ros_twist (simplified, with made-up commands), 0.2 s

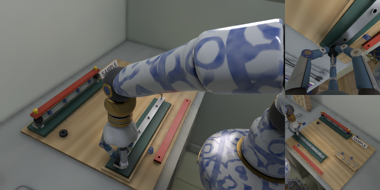R 432 180 65, 0 1 -100, -98 -20 0, 21, tips 0 -18 146, 18 6 145, -15 12 146. Base. Camera 246 485 564, 32 -73 -61, -89 -44 6

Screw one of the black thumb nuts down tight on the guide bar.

twist: {linear: {x: -0.001, y: -0.001, z: 0.003}, angular: {x: 0.00, y: 0.00, z: -0.23}}
gripper: {position: 0.006}
thumb: {thumb_x: 0.005, thumb_y: 0.047, thumb_z: -0.027}
index: {index_x: -0.060, index_y: -0.028, index_z: -0.045}
middle: {middle_x: 0.060, middle_y: -0.037, middle_z: -0.049}
cmd_vel: {linear: {x: 0.000, y: 0.000}, angular: {z: 0.00}}
